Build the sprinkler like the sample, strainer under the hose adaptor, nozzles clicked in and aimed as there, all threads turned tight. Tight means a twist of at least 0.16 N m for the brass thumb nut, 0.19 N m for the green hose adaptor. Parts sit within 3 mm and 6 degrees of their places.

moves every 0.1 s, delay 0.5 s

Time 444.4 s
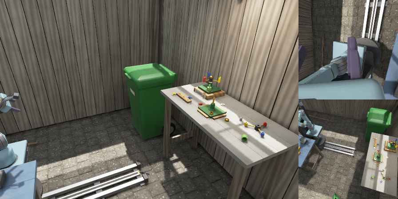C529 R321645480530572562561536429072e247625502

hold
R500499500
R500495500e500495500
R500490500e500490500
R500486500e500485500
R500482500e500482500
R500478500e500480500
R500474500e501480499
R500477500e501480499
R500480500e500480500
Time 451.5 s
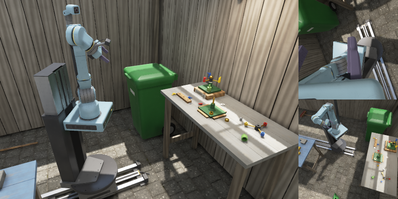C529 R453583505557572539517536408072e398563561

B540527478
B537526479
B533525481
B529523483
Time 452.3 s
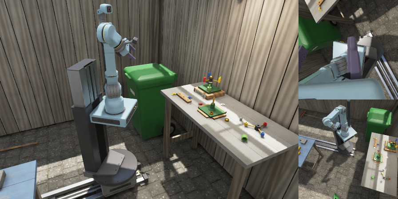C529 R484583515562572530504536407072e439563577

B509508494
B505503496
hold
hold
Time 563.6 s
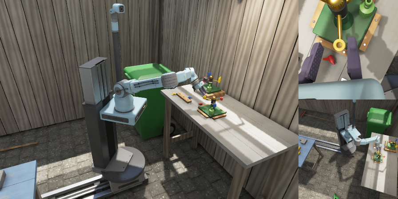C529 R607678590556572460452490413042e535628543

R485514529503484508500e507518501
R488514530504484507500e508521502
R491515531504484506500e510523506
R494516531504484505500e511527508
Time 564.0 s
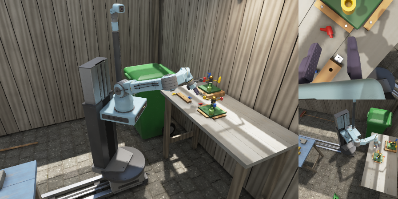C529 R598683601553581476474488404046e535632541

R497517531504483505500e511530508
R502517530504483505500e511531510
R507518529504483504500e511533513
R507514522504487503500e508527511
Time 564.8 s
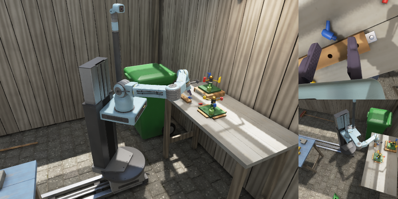C529 R593697628542590509525498403046e544654547

R499509503500498500492
R499518506500497500489e502518502
R500520506500497500500
R500517504500498500500
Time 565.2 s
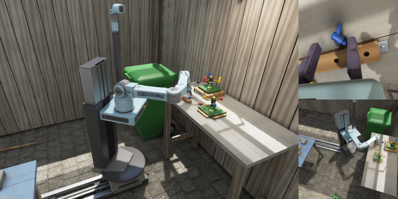C529 R594699630540591513530500405046e544658548

R501514502
R502511501
R502507501
hold
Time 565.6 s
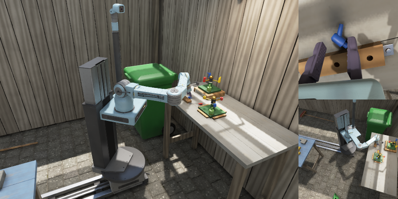C529 R594705632540591514533500406035e545663549

R500500500
hold
R500500500500500500495
R500500501
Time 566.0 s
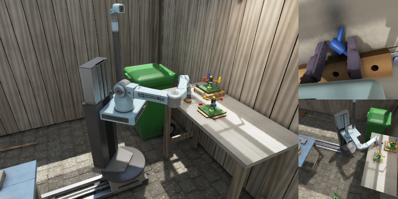C529 R594710633540591514534500406035e545666550

R499499501501500500468
R499499501
R500500500500500500500e500502500
Re500503500
hold
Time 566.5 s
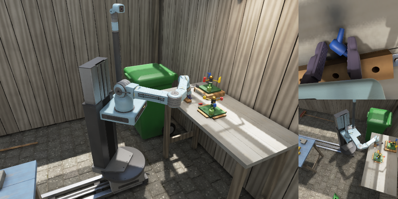C529 R594710633540591514534500406030e545666550

hold
hold
hold
R502491500
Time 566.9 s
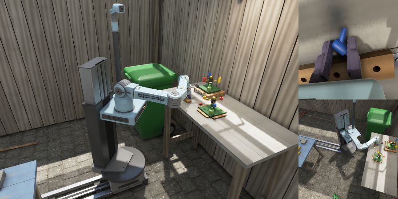C529 R594710633540591515534500406024e545667550

R506483498
R516486494e501495501
R525493491e501503502
R518498494e501503502
Re500501500
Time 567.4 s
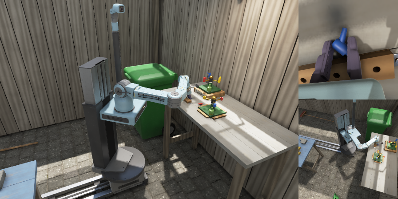C529 R594709633540591515534500406024e545666550

hold
R500500500
R500501500
R500505500
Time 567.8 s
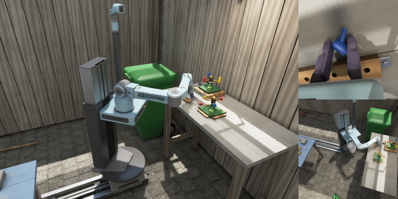C529 R602704630539591515534500406024e546665550

R500510500
R500510500
R500509500
R500507500
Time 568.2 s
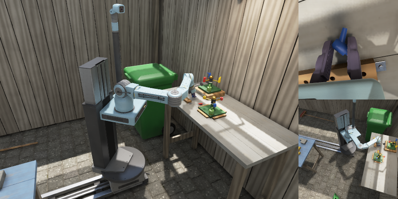C529 R602704630540591515534500406024e546665550

R500505500e500509501
R500502500e500507501
Re500501500
hold
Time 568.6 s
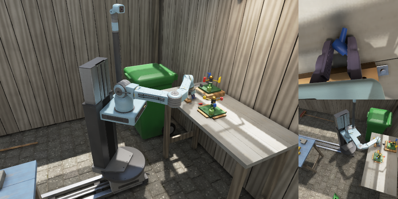C529 R602708630540591515534500406024e546667550

hold
R500500500500500500511
hold
hold
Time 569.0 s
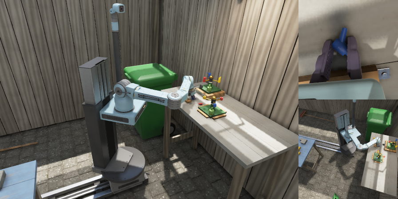C529 R602709630540591515534500406024e546669550

hold
hold
R500499499
R500496498
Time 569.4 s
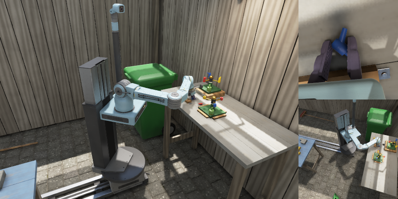C529 R602709630540591515534500406035e546669550

R498488498
R496482498
R497486499
hold
hold
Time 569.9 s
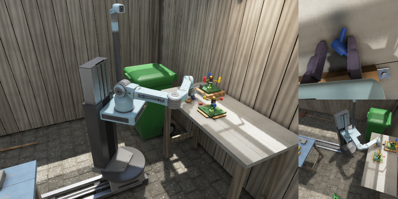C529 R602709630540591515534500406035e545668550

hold
R502498500498493502504e502502502
R505496500496487504510
R505496501495485505500
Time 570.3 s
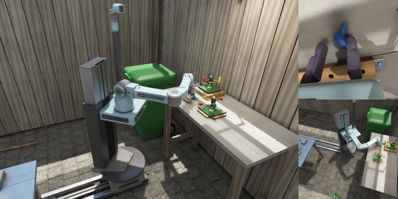C529 R601704630540591515534500406035e545664549

R504495501495485505504e504499510
R505495501495485505500
R505496500496485505500
R505496501496485504500
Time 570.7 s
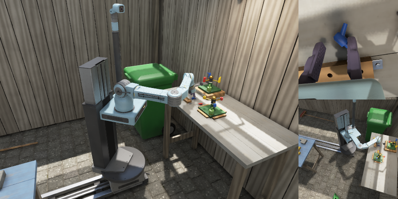C529 R602703630536592516543499410045e546664550

R505495501496485504500
R505496501497485505500e504500512
R505498501498485505500e504503512
R506501501498485504500e504505512
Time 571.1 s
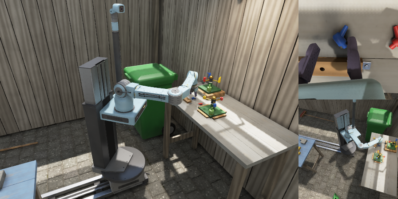C529 R604701630525596516562497422049e547663554

R506502501498485504500
R504503501499491503500
hold
hold
